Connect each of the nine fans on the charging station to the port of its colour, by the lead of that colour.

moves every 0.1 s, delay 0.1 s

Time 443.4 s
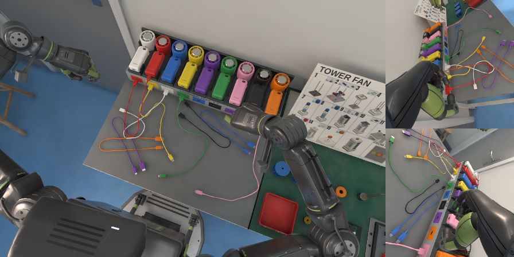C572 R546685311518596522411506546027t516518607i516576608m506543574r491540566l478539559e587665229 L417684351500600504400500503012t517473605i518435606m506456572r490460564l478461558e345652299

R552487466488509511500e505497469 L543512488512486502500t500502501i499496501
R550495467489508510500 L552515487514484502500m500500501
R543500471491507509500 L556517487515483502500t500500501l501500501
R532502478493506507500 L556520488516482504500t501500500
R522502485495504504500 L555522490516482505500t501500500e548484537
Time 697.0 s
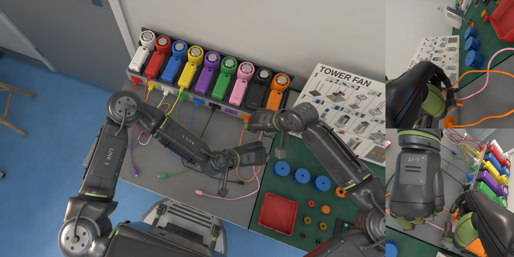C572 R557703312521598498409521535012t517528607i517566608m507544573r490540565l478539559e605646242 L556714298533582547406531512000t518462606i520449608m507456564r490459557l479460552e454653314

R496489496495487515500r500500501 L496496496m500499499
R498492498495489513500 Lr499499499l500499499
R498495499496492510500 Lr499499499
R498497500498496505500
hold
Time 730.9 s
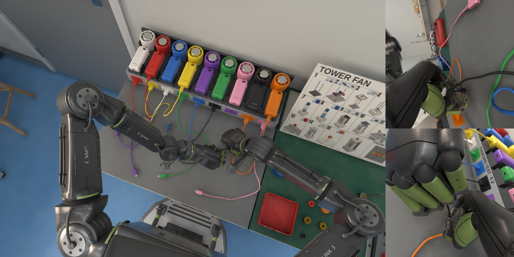C572 R535736308505599491436510577002t518534607i518557609m506544567r490540559l479540554e605666245 L526724302560560553434500575000t517461607i519449608m507456564r490457557l478459552e432640313

Lt500506500i499492500m500500504r501503504l500501503
Rm500500497l500501498 Lt500510500i498487500m500501509r500501504l501502506
Rm500501498r499501499 Lt500510502r500501503
Lt500506500r500500502l500501504
Lt500502500m500500502r500500502l500500502
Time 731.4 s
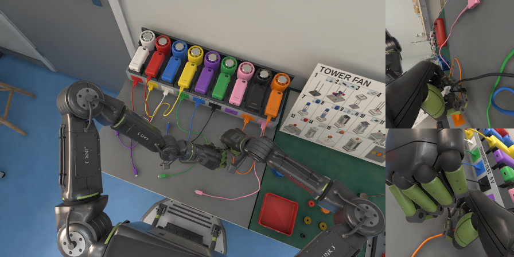C572 R535736308505599491436510577002t517534607i518557609m506545563r490542557l478541551e605666245 L526724302560560553434500575009t517471607i518436607m507457573r490459562l479461558e432640313

Ri503488493r500501499l500501499 Lr500500502l500500502
L499497498t500502500i500498500r500500502
L495491495r500500502e489497498
L489483492t500503500i500497500r500500502e481495495
Rt505510495i494491493r500501500e499497502 L485475493502504497500e464500494
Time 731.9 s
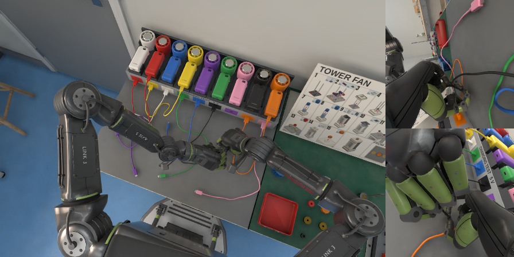C572 R535736308505599491436510577000t515535606i527555608m506545563r490542556l478542551e605667245 L524721300560560553433500575013t517473607i518433607m507457574r490459565l478461560e428638312

R499497500501500499500 L484470496504507494500e451509493
R500494502503499498500i495489492 L485473501505509492500e448522492
R501490502506499497500 L489478504505510492500e450537492
R503488503508499496500 L491481507505509492500
R504488504508498496500i502489493 L493482508505509492500
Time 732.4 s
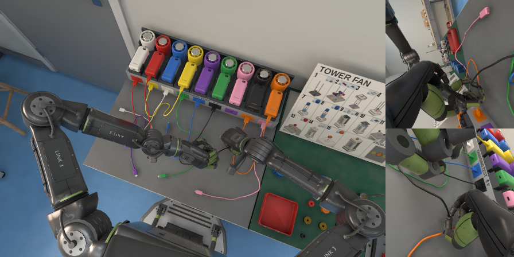C572 R536732309509600499436506576002t519534607i518557608m506545563r490543556l478542551e605664245 L518707301575546547447502585015t517474607i518432607m507457574r490459566l479461560e401653307

R505487504509496495500 L496484511505510493500
R507485505511495493500 L500485513504510492500e487548490
R507485505512494493500 L503485513504510491500
R508485506513492492500 L509484515504512490500
R510483509516488488500 L518484523504515488500
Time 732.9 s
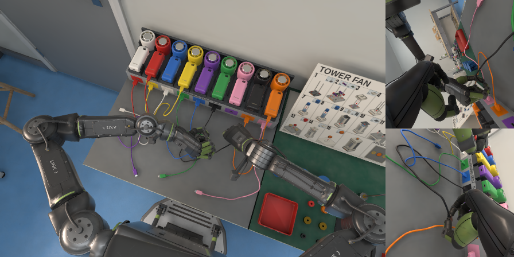C572 R540725313520595522428499570002t519534607i518557608m506545563r490543556l478542551e607662241 L519698308589530533465501594015t517474607i518432607m507457574r490459566l479461560e395677303

R512483511519485486500 L525486529504518485500
R514484513519483485500 L529488530504518485500
R515487515519482486500e505495490 L528490527503515488500
R515491520518482488500 L521492520503511491500
R513495522516483490500 L513495513502507494500
